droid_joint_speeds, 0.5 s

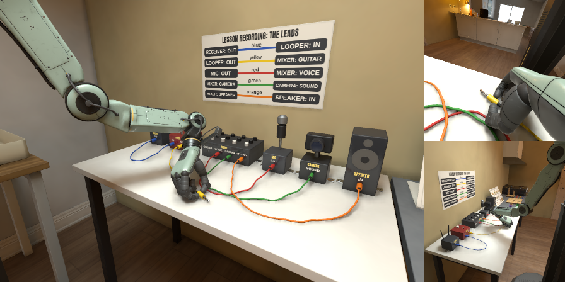R joints 39 18 60 -34 -106 164, 311 -383 -2, -12 -41 -91, -96 28 0, 7, tips 23 36 129, 24 72 131, 8 52 90, -14 49 79. Torso joints 742. Base. Camera -260 -621 375, 90 31 -30, 32 -95 -1

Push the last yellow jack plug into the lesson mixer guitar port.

[0.00, 0.00, 0.01, 0.00, -0.01, 0.00, 1.00, 0.002, 0.026, -0.012, 0.006, -0.027, -0.013, 0.000, -0.002, -0.008, 0.000, 0.000, -0.008, 0.000, 0.000, 0.000, 0.000]
